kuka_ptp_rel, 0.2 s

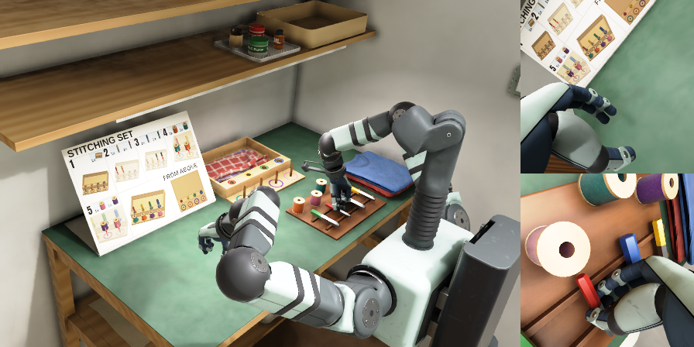R joints 139 18 19 98 63 -46 39, 429 -288 26, -36 38 -85, 2 -91 -41, 9, tips 13 27 105, 20 48 106, 5 49 106, -8 34 56. L joints 154 54 54 130 70 -4 -18, 437 241 130, 0 0 -100, -100 -1 0, 40, tips 12 -14 104, 20 -66 105, 6 -66 105, -8 -34 56. Torso joints 564. Base. Camera -282 959 976, 55 -66 -51, -74 -67 7

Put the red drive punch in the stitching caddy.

R: PTP_REL {A1 0.04, A2 0.03, A3 0.01, A4 0.07, A5 0.00, A6 0.03, A7 0.03}
R: GRIP(6.8)
R: SET_thumb({thumb_x -0.1, thumb_y 1.6, thumb_z -0.7})
R: SET_index({index_x -0.2, index_y -0.1, index_z -0.9})
R: SET_middle({middle_x 0.0, middle_y -0.3, middle_z -0.2})
L: PTP_REL {A1 0.04, A2 0.02, A3 0.01, A4 0.05, A5 0.02, A6 -0.01, A7 0.03}
L: GRIP(39.7)
